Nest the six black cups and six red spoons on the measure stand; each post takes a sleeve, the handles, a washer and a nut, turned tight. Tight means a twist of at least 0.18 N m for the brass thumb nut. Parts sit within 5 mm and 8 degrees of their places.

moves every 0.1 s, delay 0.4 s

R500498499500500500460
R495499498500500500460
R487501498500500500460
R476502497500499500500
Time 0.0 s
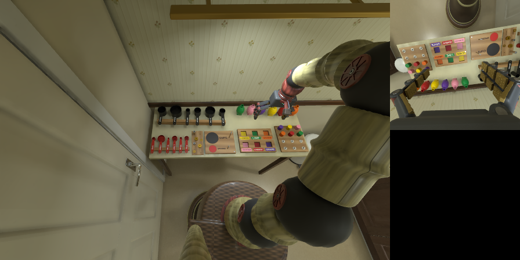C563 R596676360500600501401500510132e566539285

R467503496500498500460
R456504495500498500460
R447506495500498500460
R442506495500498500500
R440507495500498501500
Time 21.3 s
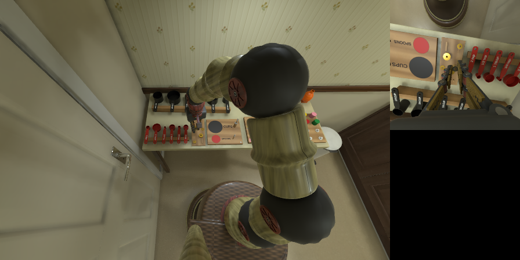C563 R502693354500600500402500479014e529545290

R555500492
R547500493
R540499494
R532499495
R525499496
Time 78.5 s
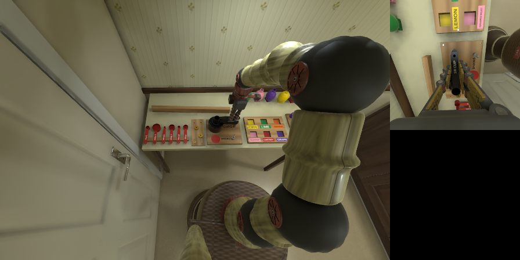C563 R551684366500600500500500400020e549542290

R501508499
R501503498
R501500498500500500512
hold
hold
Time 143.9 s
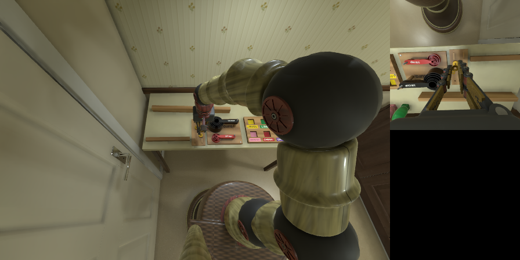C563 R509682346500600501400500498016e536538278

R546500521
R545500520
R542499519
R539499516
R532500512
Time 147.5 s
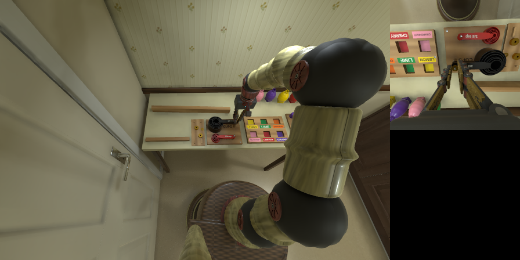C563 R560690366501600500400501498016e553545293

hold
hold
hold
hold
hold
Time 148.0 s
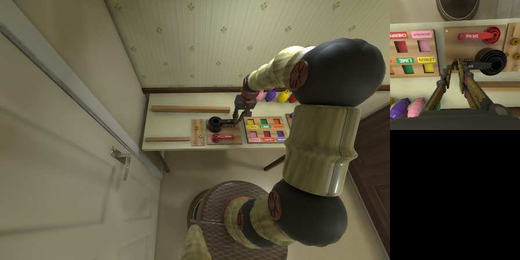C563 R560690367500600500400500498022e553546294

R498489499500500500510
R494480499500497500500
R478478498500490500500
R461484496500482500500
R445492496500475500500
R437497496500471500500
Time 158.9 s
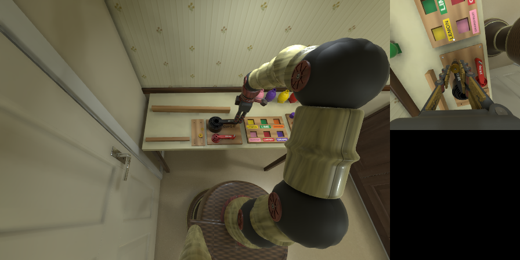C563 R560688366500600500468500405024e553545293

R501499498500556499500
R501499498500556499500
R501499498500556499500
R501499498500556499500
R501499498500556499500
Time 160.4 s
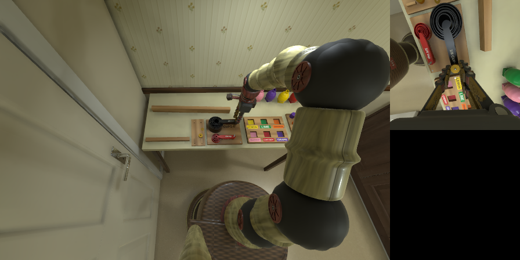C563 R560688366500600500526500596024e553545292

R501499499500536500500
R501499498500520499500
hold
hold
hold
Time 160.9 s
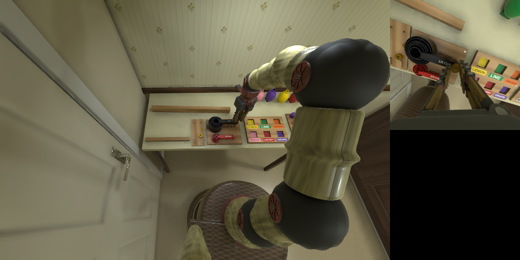C563 R560688366500600500595500532024e553545292

R501499498500500500511
hold
Re501500509
hold
hold
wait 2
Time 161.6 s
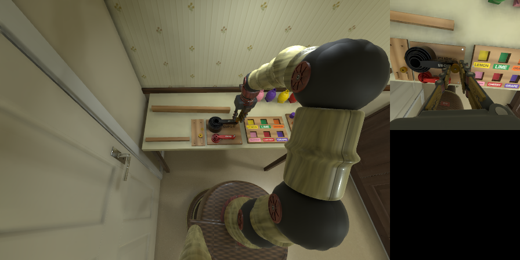C563 R560688366500600501599500515024e553545292

hold
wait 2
R501498499500493500500
R501498499500480500500
R501498499500466501500
R501499498500454501500
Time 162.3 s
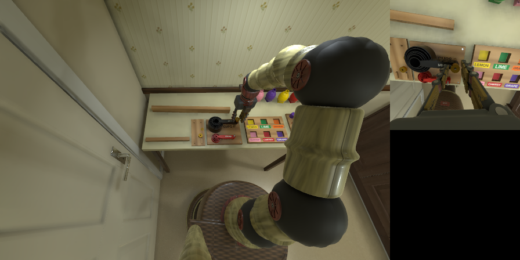C563 R560689366500600500599500515035e553544293

R501499498500447500500
R501499498500444500500
R501498499500444501500
R501498499500444501500
R502498499500444500500
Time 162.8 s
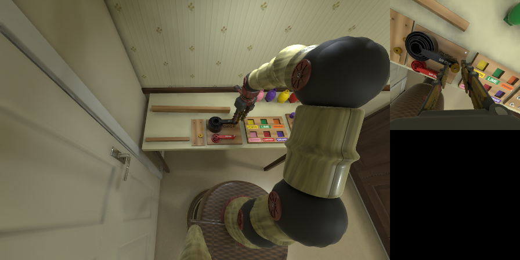C563 R560688366500600500587500549035e553544293

R502499498500444500500
R501499499500444501500
R501498499500444501500
R501498499500444500500
R501498499500444500500
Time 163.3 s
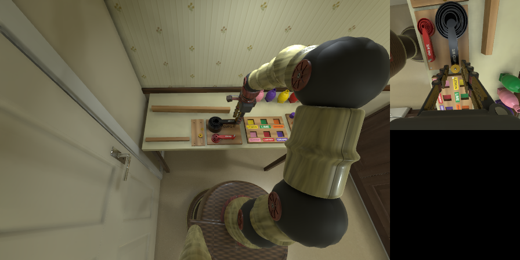C563 R560688366500600500494500600035e553544293

R501499499500444500500
R502499500500444501500
R501499499500444501500
R501498500500444500500
R500498499500444500500
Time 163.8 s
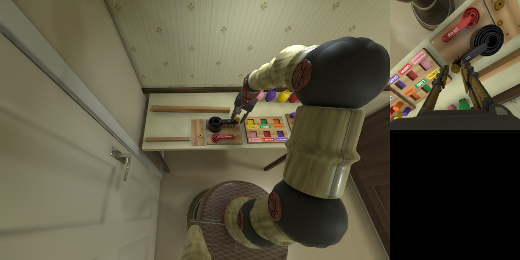C563 R560688366500600500412500547035e553544293

R500498499500444500500
R501499500500444500500
R501499500500444501500
R500499499500444501500
R500498499500444500500
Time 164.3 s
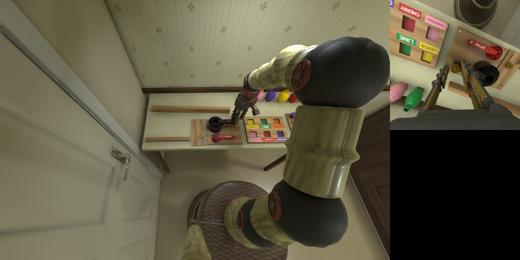C563 R560688366500600500414500449035e553545293

R500498499500444500500
R500498499500444501500
R501499499500444501500
R501499499500444501500
R500498498500449500485
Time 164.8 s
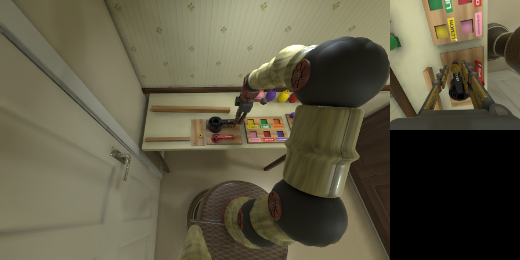C563 R560689366500600500499500400035e553545293

R500498498500458500500
R500498498500472500500
R501499499
R501499499500504500500
R501499499500519500500
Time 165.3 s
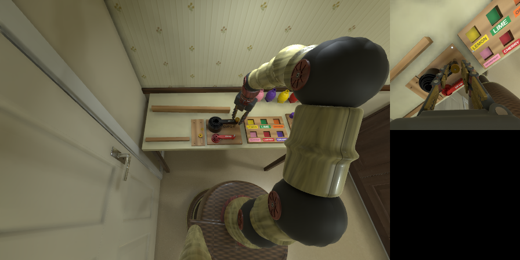C563 R560689366500600500584500445035e553545293

R501498500501534500500
R501498500501547500500
R502498500501554500495
R502498500500556500500
R502498499500556500500
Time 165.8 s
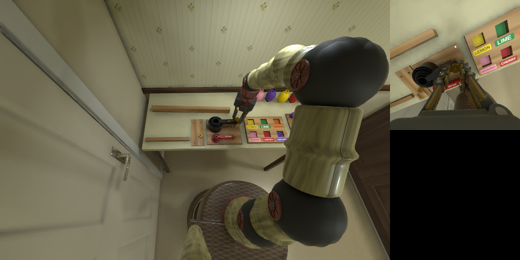C563 R559689366500600500590499456024e553545293

R502498499500556499500
R502498499500556499500
R502498499500556499500
R502498498500556499500
R502498498500556499500
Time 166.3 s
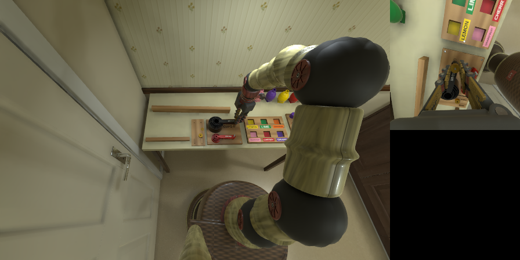C563 R560689366500600500517500402024e553545293

R502498498500556499500
R502498498500556499500
R502498498500556499500
R502498497500556499500
R502498497500556499500
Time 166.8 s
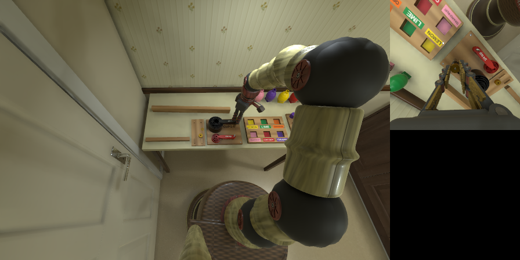C563 R560689366500600500425500434023e553545293

R501498497500556499500
R501498497500556499500
R501498497500556499500
R501498497500556499500
R500498498500556499500
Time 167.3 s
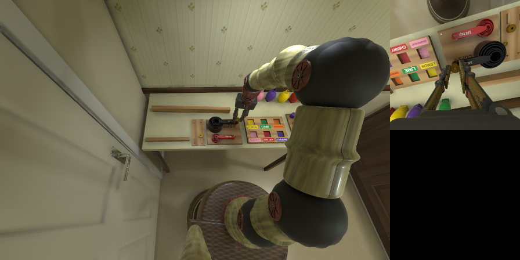C563 R560689366499600500404499530023e554545293

R500498498500556500500
R500498498500556500500
R500498498500557500500
R500498498500557500500
R500498499500556500500
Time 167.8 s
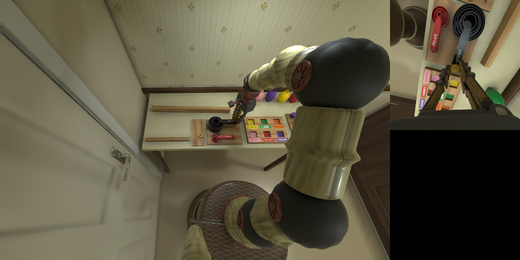C563 R560689366500600501466499594023e553545292

R500498499500556500500
R500498499500551499500
R500498499500542499500
R500498499500528500500
hold
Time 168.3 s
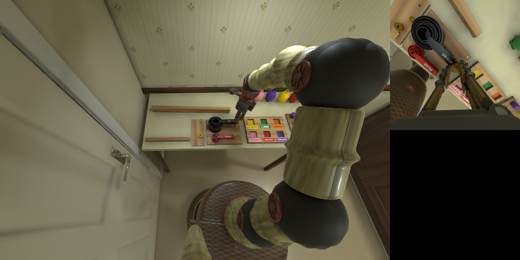C563 R560689366500600500570500571023e553545292

R501498499500503500500
hold
hold
R500498499500500500511
hold
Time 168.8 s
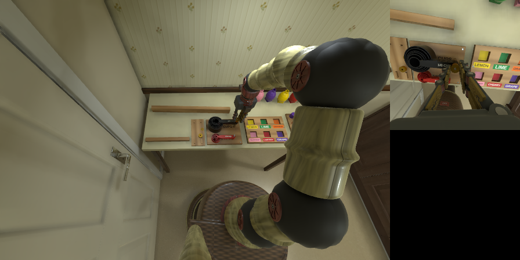C563 R559689366500600500599500516023e553545293

hold
hold
hold
hold
hold
hold
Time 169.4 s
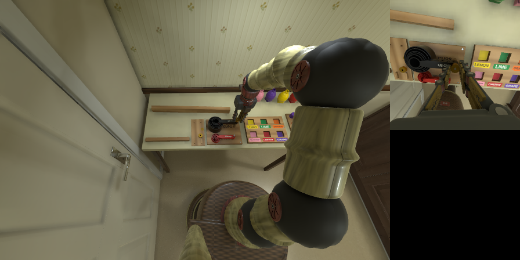C563 R559689366500600500599500515025e553545293

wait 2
R501499499500493500500
R501499499500480500500
R501498498500466501500
R501498498500454501500
R502498498500447501500
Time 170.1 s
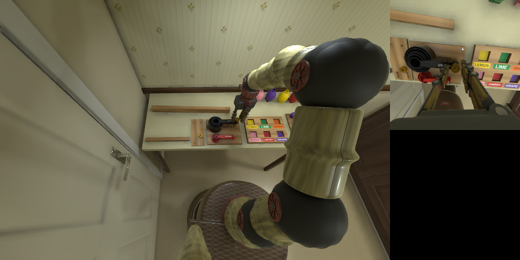C563 R559689366500600500599500515035e553545293

R501499498500444500500
R501499499500444500500
R501498499500444501500
R502498499500444501500
R502498498500444501500
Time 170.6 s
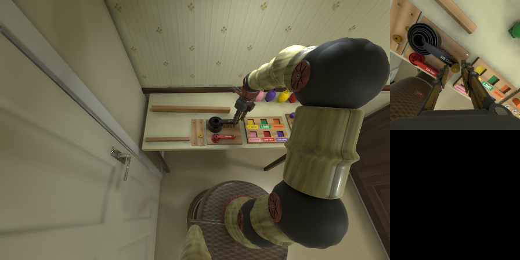C563 R560689366500600500576500565035e553545293

R501499498500444500500
R501499499500444500500
R501499499500444501500
R502498500500444501500
R502498500500444500500
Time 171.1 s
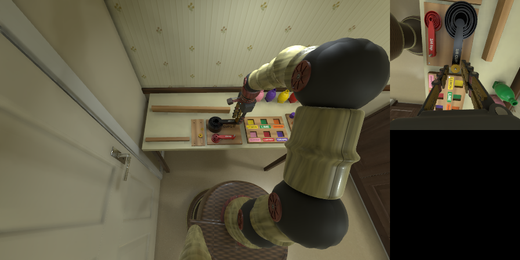C563 R560689366500600500474500597035e553545293

R501498499500444500500
R500499499500444501500
R501498499500444501500
R501498500500444500500
R501498500500444500500
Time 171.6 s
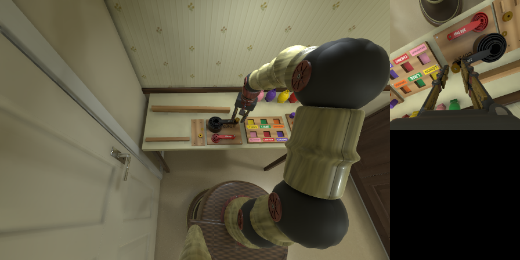C563 R560689366500600500404500528035e553545293

R500499500500444500500
R500499499500444501500
R500499499500444501500
R501498499500444501500
R500498499500444500500
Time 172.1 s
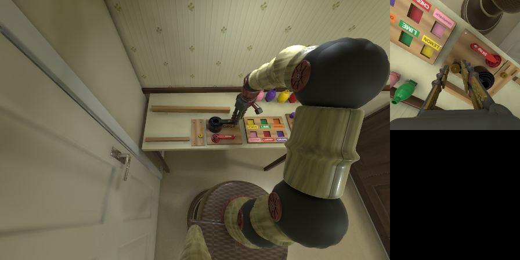C563 R560689366500600500426500433035e553545293

R500498499500444500500
R500499499500444501500
R501499499500444501500
R501498498500449501485
R500498498500458501500
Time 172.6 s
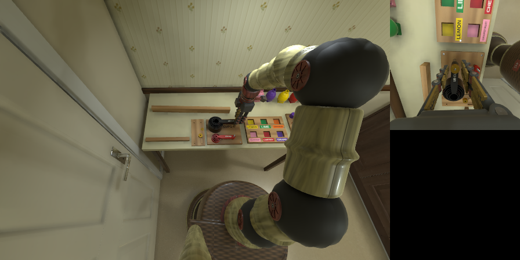C563 R560689366500600500519500402035e553545293

R500498499501472500500
R501499499501487500500
R501498499500504500500
R501498499500520500500
R501498499500534500500
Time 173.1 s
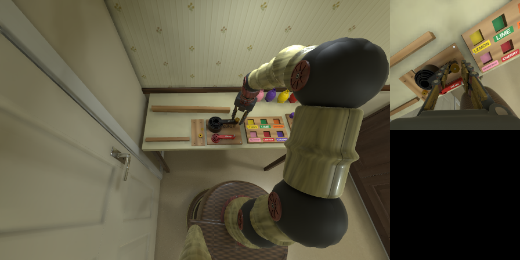C563 R560689366500600500590500457035e553545293

R501498499500546500495
R501499499500554500500
R502499499500556499500
R502499499500556499500
R502498499500556499500
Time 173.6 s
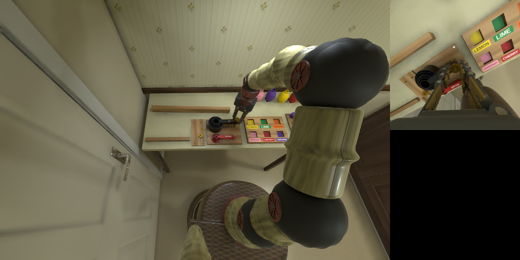C563 R560689366500600500583500444024e553545293

R502498499500556500500
R502498499500556500500
R502498498500556499500
R502498498500556499500
R502498498500556499500
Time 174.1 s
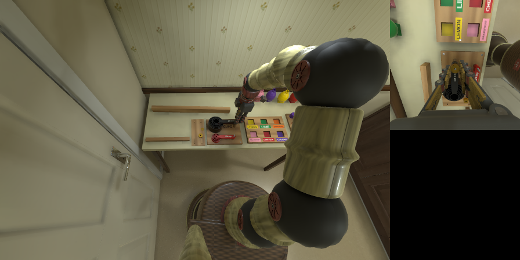C563 R560689366500600500508500400024e553545293

R502498498500556499500
R502498498500556499500
R502499498500556499500
R502499498500557499500
R502499498500557499500
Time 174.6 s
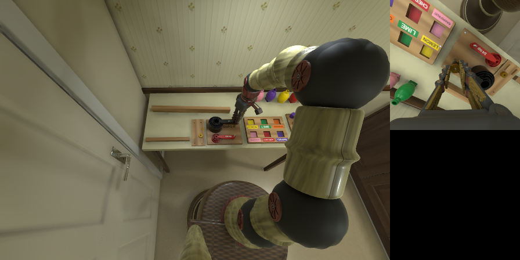C563 R560689366500600500413500450023e554545293

R502499498500556499500
R502499498500556499500
R502499498500556499500
R501499498500556499500
R501499498500556499500
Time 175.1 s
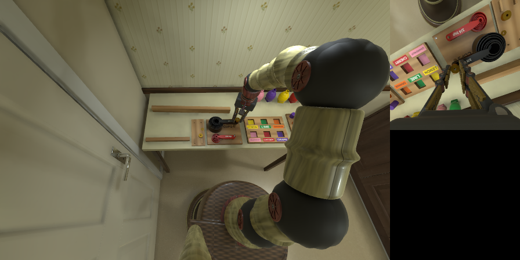C563 R560689366500600500413500549023e554545293

R501499498500556499500
R501499498499556499500
R501499498499556499500
R501499498500556499500
R501499498500556499500
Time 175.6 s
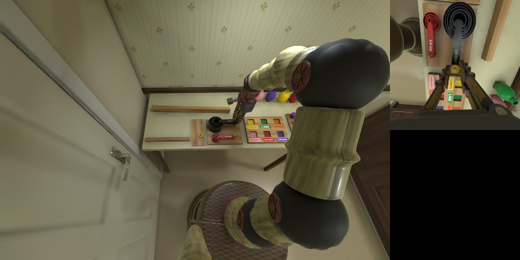C563 R560689366499600501486499599023e553545292

R501499498500551500500
R501499498500542500500
R501498498500528500500
hold
R501498498500503500500
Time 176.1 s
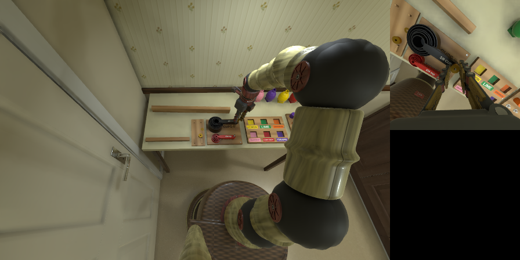C563 R560689366500600500583500555023e553545293

hold
hold
R501498498500500500511
hold
hold
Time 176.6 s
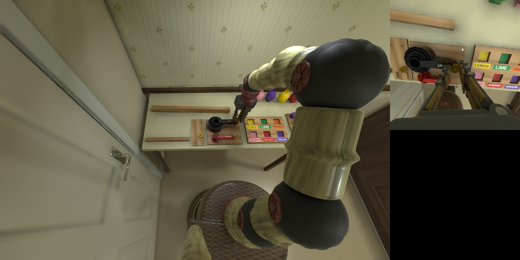C563 R560689366500600501599500516023e553545292

hold
hold
Re499500509
R500499499
hold
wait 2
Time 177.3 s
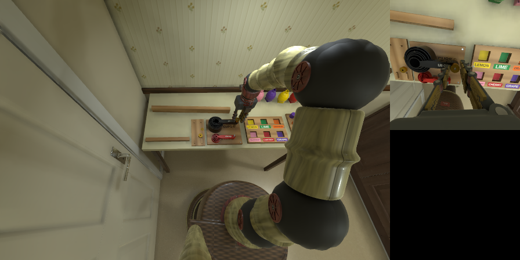C563 R560689366500600501599500515029e553545292

R501499499500492500500
R501499499500480500500
R501499499500466500500
R501498498500454500500
R501498498500447500500
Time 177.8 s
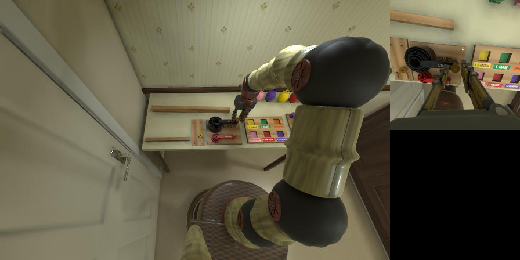C563 R559689366500600501599500515035e553545293

R501498498500444500500
R501499499500444501500
R502498499499444501500
R502498499500444500500
R502498499500444500500
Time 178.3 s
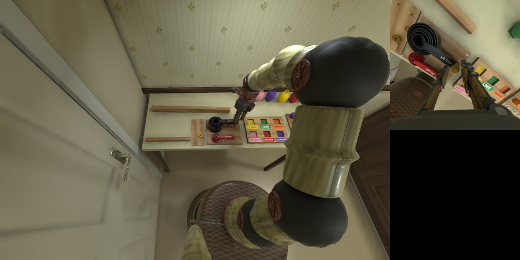C563 R560689366500600500569500572035e553545293

R501499498500444501500
R501499499500444501500
R501499499500444501500
R501498499500444500500
R502498499500444500500
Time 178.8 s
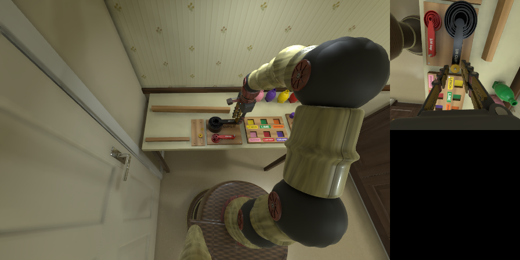C563 R560689366500600500484500599035e553545293

R501498499500444500500
R501499500500444501500
R501499500500444501500
R501499500500444500500
R500498499500444500500
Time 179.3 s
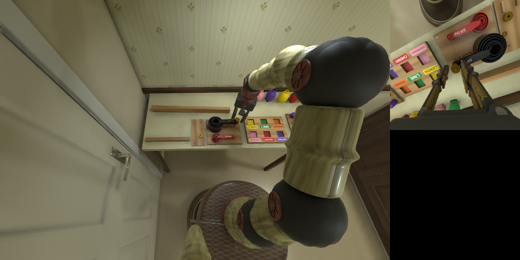C563 R560689366500600500404500528035e553545293

R500498499500444500500
R501498499500444501500
R501499500500444501500
R500499500500444501500
R500499499500444500500
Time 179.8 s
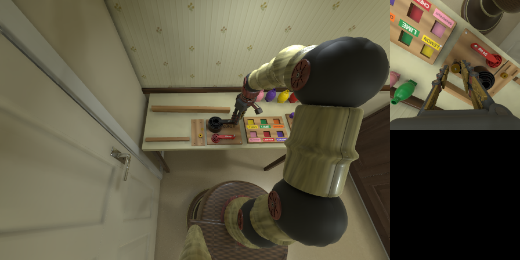C563 R560689366500600500420500440035e553545293

R500498499500444500500
R500498498500444501500
R500498499500444501500
R501499499500449501485
R501499499500458500500
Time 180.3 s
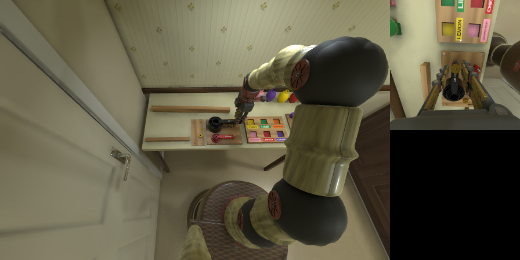C563 R560689366500600500520500402035e553545294

R501498498500473500500
R500498498501488500500
R501498499501504501500
R501499499500519500500
R501498499500534500500
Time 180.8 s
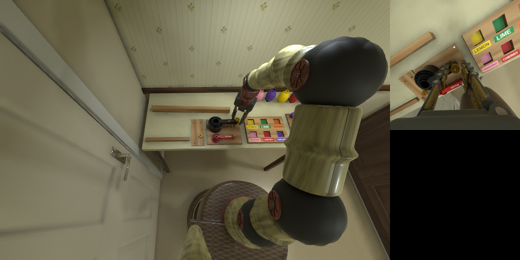C563 R560689367500600500588500452035e553545294

R501498499500546500500
R502498499500554500495
R502498499500556499500
R502498499500556499500
R502498499500556499500
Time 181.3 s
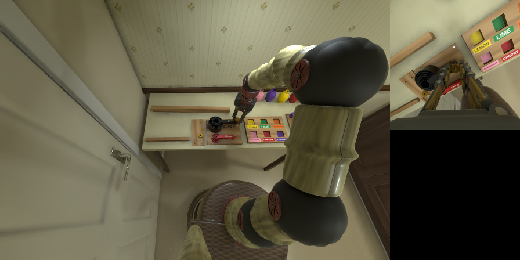C563 R560689366500600500583500444024e553545293

R502498499500556500500
R502498499500556500500
R502498499500556499500
R502498498500556499500
R502498498500556499500
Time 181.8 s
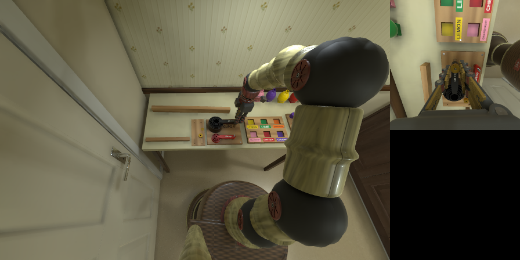C563 R560689366500600500497500400024e553545293

R502498498500556499500
R502498498500556499500
R502498498500556499500
R501499498500557499500
R501499498500557499500
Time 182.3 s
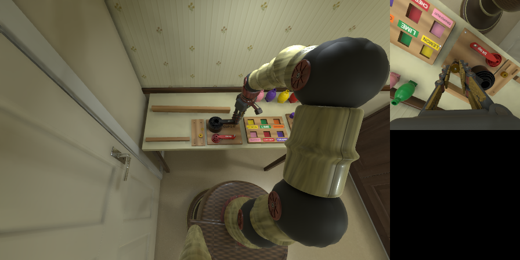C563 R560689366500600500413500450024e554545293

R501499498500556499500
R501499498500556499500
R501499498500556499500
R501499498500556499500
R501499498500556499500
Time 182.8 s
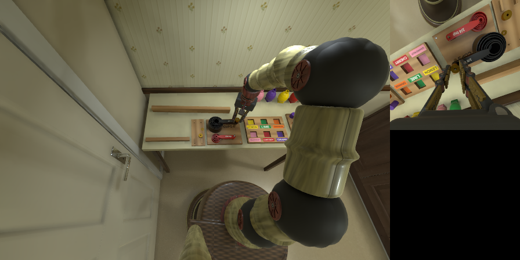C563 R560689366500600500413500549024e553545293

R501499499500556499500
R501499499500556499500
R501499499500556499500
R501499499500556500500
R501499499500556500500
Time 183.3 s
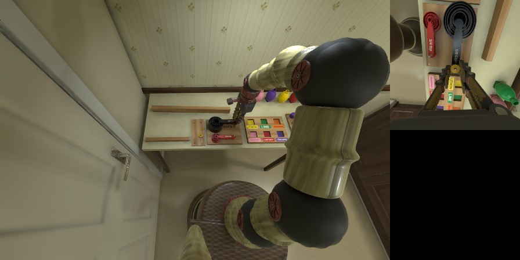C563 R560689366500600500486500599024e553545293

R501499499500551499500
R501499499500542499500
R501498499500528499500
R501498499500513500500
hold
